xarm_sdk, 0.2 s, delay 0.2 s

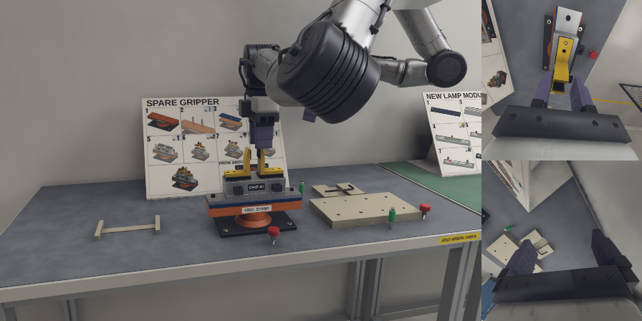R 189 -233 209, 23 0 -97, 0 -100 0, 94. L 291 133 204, -1 0 -100, -42 91 0, 34. Base. Camera 179 923 392, 19 -94 -28, -98 -20 0
right.set_servo_cartesian([188.7, -233.3, 208.8, 179.8, -13.1, 0.0])
right.set_gripper_position(850)
left.set_servo_cartesian([291.4, 133.4, 204.0, -179.9, -0.4, -155.3])
left.set_gripper_position(311)
base.move(0.0, 0.0, 0.0)

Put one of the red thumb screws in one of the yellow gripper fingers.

right.set_servo_cartesian([188.6, -233.2, 208.8, 179.8, -13.0, 0.0])
left.set_servo_cartesian([274.9, 184.5, 250.1, -180.4, -0.1, -147.5])
left.set_gripper_position(365)
base.move(0.1, 0.0, 0.0)
